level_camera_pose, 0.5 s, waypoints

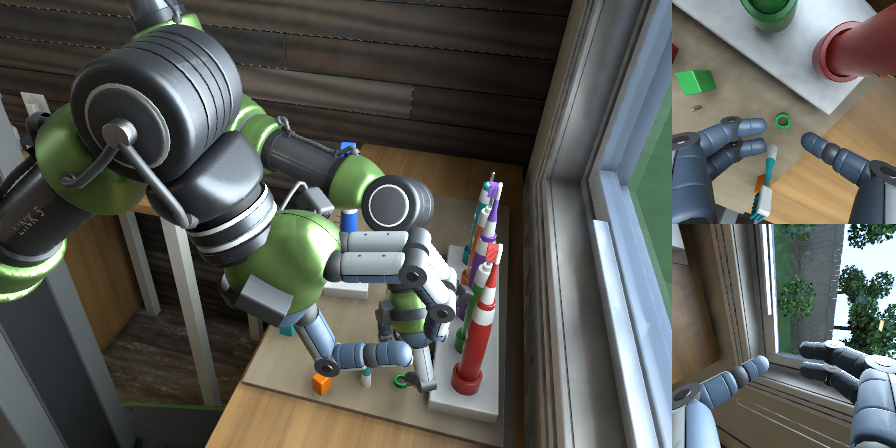R 68 282 242, 88 42 -20, 42 -90 -5, 29, tips 0 -24 129, 12 23 131, -12 23 131. L 98 580 451, 0 100 0, 27 0 -96, 33, tips 0 25 129, 12 -25 130, -12 -25 131. Base. Camera 623, 1 60 80, 100 -1 0
R517571311588542480542410495029t500500500i500500500m500500500 L525645363500600500527500404033t500500500i500500500m500500500 B500500500

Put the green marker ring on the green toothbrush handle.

L525653363500600500526500403025t500495499i500504499m500505499
